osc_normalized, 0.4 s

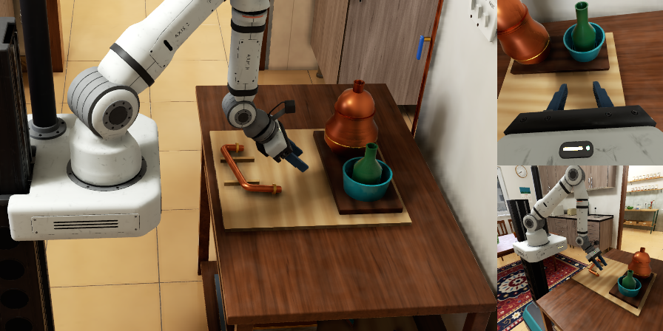R 514 184 123, 71 8 -70, 7 -100 -4, 49. Base. Camera 131 -1398 1263, 13 80 -58, 99 -12 6

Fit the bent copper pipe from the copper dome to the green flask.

[-0.267, -0.010, -0.135, -0.072, -0.292, -0.086, 0.23, 0.000, 0.000, 0.000]
